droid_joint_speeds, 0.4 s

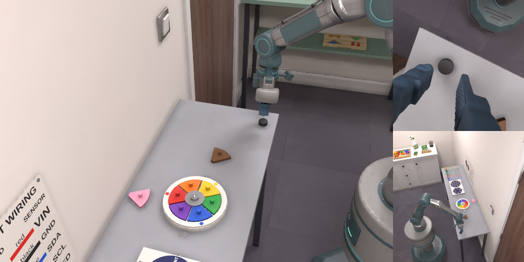R joints 32 22 108 5 51 -38, 462 -252 77, 2 7 -100, -4 100 7, 38. Torso joints 51. Camera 466 821 910, 16 -74 -65, -98 -18 -4

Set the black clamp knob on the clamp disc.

[0.01, 0.06, 0.03, 0.00, -0.09, -0.02, 0.55, 0.000]
